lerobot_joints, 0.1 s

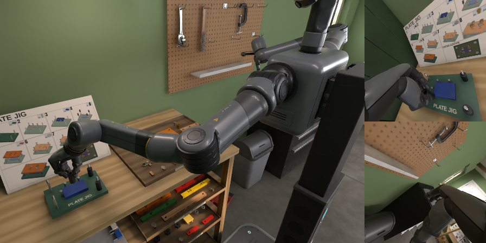R joints 47 105 -59 133 44 -98 105, 474 -470 306, -5 -36 -93, 49 -82 29, 96, tips 17 -13 122, 29 106 123, 6 107 125, -18 107 121. L joints -10 73 5 82 56 -48 30, 477 705 139, 0 1 -100, -83 -56 -1, 11, tips 17 -31 123, 25 -59 124, 6 -60 125, -14 -43 56. Torso joints 789. Base. Camera -226 828 687, 64 -59 -49, -67 -74 1
{"right_j1.pos": 47.2, "right_j2.pos": 104.8, "right_j3.pos": -59.3, "right_j4.pos": 133.4, "right_j5.pos": 44.2, "right_j6.pos": -97.7, "right_j7.pos": 105.0, "right_grip.pos": 100, "right_thumb_x.pos": 16.9, "right_thumb_y.pos": -12.8, "right_thumb_z.pos": 121.9, "right_index_x.pos": 29.1, "right_index_y.pos": 106.0, "right_index_z.pos": 123.5, "right_middle_x.pos": 5.6, "right_middle_y.pos": 107.0, "right_middle_z.pos": 124.6, "right_ring_x.pos": -18.0, "right_ring_y.pos": 106.8, "right_ring_z.pos": 121.1, "left_j1.pos": -10.2, "left_j2.pos": 72.9, "left_j3.pos": 4.6, "left_j4.pos": 81.8, "left_j5.pos": 56.2, "left_j6.pos": -48.4, "left_j7.pos": 29.5, "left_grip.pos": 12, "left_thumb_x.pos": 16.9, "left_thumb_y.pos": -31.4, "left_thumb_z.pos": 123.0, "left_index_x.pos": 24.5, "left_index_y.pos": -58.5, "left_index_z.pos": 124.5, "left_middle_x.pos": 5.6, "left_middle_y.pos": -59.5, "left_middle_z.pos": 124.6, "left_ring_x.pos": -13.6, "left_ring_y.pos": -42.9, "left_ring_z.pos": 56.2, "t1.pos": 788.9, "forward.pos": 0.0, "left.pos": 0.0, "turn_left.pos": 0.0}

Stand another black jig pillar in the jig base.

{"right_j1.pos": 47.2, "right_j2.pos": 104.9, "right_j3.pos": -59.3, "right_j4.pos": 133.4, "right_j5.pos": 44.2, "right_j6.pos": -97.6, "right_j7.pos": 105.0, "right_grip.pos": 100, "right_thumb_x.pos": 16.8, "right_thumb_y.pos": -12.7, "right_thumb_z.pos": 121.9, "right_index_x.pos": 29.1, "right_index_y.pos": 105.9, "right_index_z.pos": 123.5, "right_middle_x.pos": 5.6, "right_middle_y.pos": 107.0, "right_middle_z.pos": 124.6, "right_ring_x.pos": -18.0, "right_ring_y.pos": 106.8, "right_ring_z.pos": 121.1, "left_j1.pos": -3.3, "left_j2.pos": 72.8, "left_j3.pos": 1.4, "left_j4.pos": 71.8, "left_j5.pos": 58.5, "left_j6.pos": -47.8, "left_j7.pos": 24.8, "left_grip.pos": 0, "left_thumb_x.pos": 17.8, "left_thumb_y.pos": -42.9, "left_thumb_z.pos": 119.5, "left_index_x.pos": 24.6, "left_index_y.pos": -52.9, "left_index_z.pos": 122.7, "left_middle_x.pos": 5.6, "left_middle_y.pos": -52.7, "left_middle_z.pos": 121.8, "left_ring_x.pos": -13.4, "left_ring_y.pos": -42.5, "left_ring_z.pos": 56.6, "t1.pos": 789.0, "forward.pos": 0.0, "left.pos": 0.0, "turn_left.pos": 0.0}
